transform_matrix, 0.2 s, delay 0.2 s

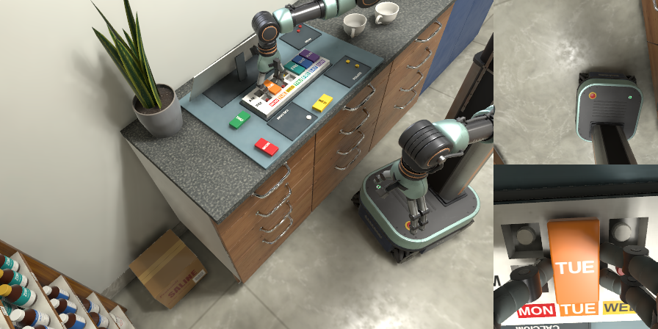R 570 -351 54, 0 0 -100, -94 -34 0, 33, tips 0 -25 145, 12 25 146, -12 25 146. L 522 242 124, 0 0 -100, 0 -100 0, 126, tips 0 75 145, 12 -74 147, -12 -74 147. Base. Camera 931 496 918, -14 -56 -82, -90 41 -13
right matrix: 0.345 -0.939 0.001 0.570 -0.939 -0.345 0.002 -0.351 -0.001 -0.001 -1.000 0.054; gripper: 0.033; thumb: 0.000 -0.025 0.145; index: 0.012 0.025 0.146; middle: -0.012 0.025 0.146
left matrix: 1.000 0.000 -0.002 0.522 0.000 -1.000 0.001 0.242 -0.002 -0.001 -1.000 0.124; gripper: 0.126; thumb: 0.000 0.075 0.145; index: 0.012 -0.074 0.147; middle: -0.012 -0.074 0.147
base: 0.000 0.000 0.000

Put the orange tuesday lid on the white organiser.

right matrix: 0.345 -0.939 0.002 0.569 -0.939 -0.345 0.002 -0.351 -0.001 -0.002 -1.000 0.053; gripper: 0.039; thumb: 0.000 -0.028 0.145; index: 0.012 0.028 0.146; middle: -0.012 0.028 0.147
left matrix: 1.000 0.000 -0.003 0.522 0.000 -1.000 0.001 0.242 -0.003 -0.001 -1.000 0.124
